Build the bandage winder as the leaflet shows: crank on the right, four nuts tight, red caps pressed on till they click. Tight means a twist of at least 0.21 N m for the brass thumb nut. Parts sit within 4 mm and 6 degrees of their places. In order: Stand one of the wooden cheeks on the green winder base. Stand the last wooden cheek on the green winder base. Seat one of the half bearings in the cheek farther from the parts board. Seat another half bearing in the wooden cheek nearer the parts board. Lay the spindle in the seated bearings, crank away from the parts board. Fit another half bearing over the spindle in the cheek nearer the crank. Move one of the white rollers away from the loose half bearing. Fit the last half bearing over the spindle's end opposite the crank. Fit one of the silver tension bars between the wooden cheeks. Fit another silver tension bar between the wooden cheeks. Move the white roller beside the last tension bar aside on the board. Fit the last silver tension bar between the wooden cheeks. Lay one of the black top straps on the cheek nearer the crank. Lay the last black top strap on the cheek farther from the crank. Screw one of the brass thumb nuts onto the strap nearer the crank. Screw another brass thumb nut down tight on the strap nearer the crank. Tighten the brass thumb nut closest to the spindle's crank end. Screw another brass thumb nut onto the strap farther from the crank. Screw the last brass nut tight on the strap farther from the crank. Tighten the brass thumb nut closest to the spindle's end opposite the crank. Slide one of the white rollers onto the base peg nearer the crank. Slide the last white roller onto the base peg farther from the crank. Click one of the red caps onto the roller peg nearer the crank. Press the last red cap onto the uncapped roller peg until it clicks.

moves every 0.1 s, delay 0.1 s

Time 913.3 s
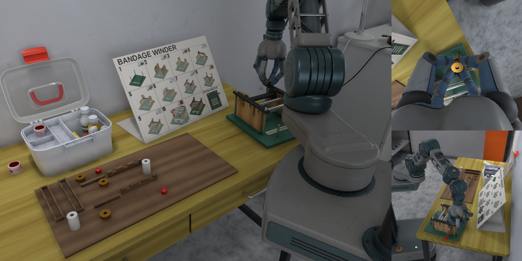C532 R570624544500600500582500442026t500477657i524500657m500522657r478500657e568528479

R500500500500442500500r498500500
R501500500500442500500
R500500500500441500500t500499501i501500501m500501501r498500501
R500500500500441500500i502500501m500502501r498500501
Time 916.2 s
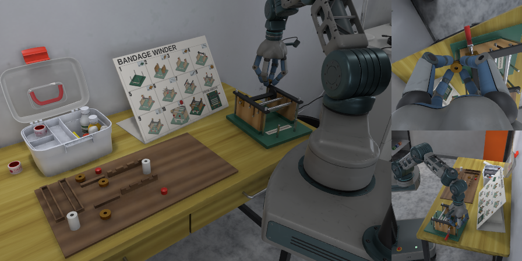C532 R570625544501600500448500415026t500477658i522500658m500522658r477500658e581532478

Rt500503498i495500497m500495497r506500497
R500499500500504500500t500504499i495500498m500495498r506500498
R500499500500524500500t500505498i493500497m500494497r508500497
R500499500500546500500i492500497m500493497
R500499500500556500500m500493497r508500496
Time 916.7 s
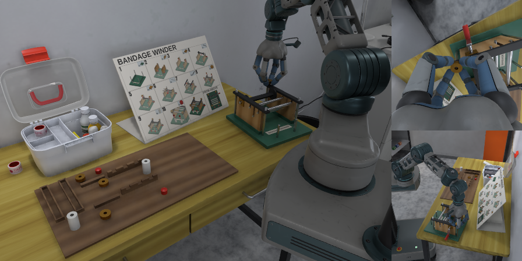C532 R570625544500600500436500423023t500478657i521500657m500521657r479500657e581532479

R500499500500558500500t500505498i492500497m500492497r509500496
R500499500500559500500i491500496r510500496
R500499499500559500500m500491497
R500499499500559500500m500492497e498499500
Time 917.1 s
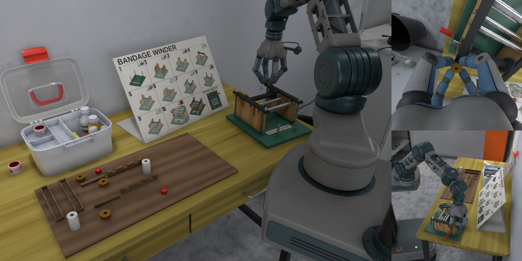C532 R570625544500600500401500487022t500479657i520500657m500520657r479500657e579530479

R500499499500558500500r509500496
R500499499500558500500i493500497m500493497
R500500499500559500500t500504498r508500496
R500499499499559500500i494500497m500494497
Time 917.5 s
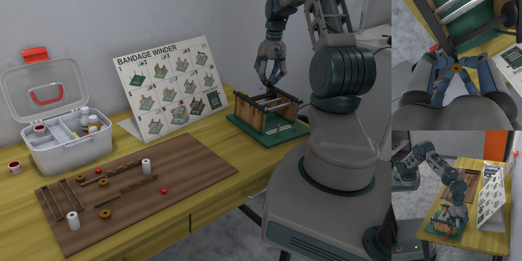C532 R570625544500600500434500575022t500479657i520500657m500520657r479500657e577529479

R500499499499558500500r507500496
R500499499500558500500t500503499
R500499499500559500500i493500497m500492497r509500496
R500499499500559500500t500504498i492500496m500491496r510500496
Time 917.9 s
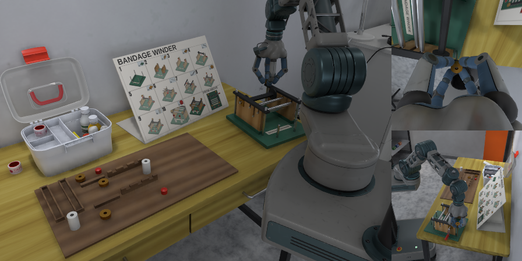C532 R570625544500600500515500599022t500479656i520500657m500520657r479500657e575529479

R500499499500558500500i491500496e497499500
R500499499500558500500
R500499499500559500500
R499499499500559500500
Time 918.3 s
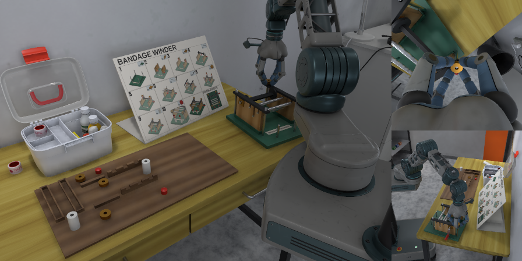C532 R570625544500600500585500552022t500479656i520500657m500520657r480500657e573528479

R499499499500558500500m500490496
R499499499500558500500m500490495r510500495
R499499499500559500500i490500495
R499499499500559500500
